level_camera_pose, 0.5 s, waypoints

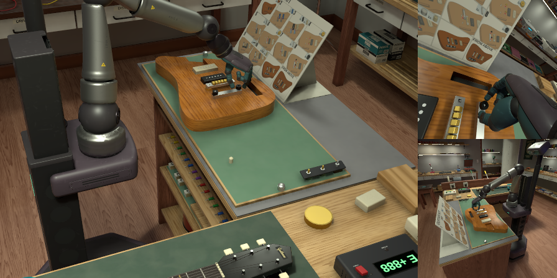R 119 888 1553, -1 100 -1, 100 1 7, 12, tips 15 28 124, 15 67 125, 6 43 72, -10 41 62, -21 39 56. Base. Camera 1831, 1 58 81, 100 -2 0
R530722638499600499600501507012t500500500i500500500m500500500r500500500l500500500 B500500500

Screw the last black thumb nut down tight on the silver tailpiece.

R530721638501600501571499570013m500500503r500500504l501500503
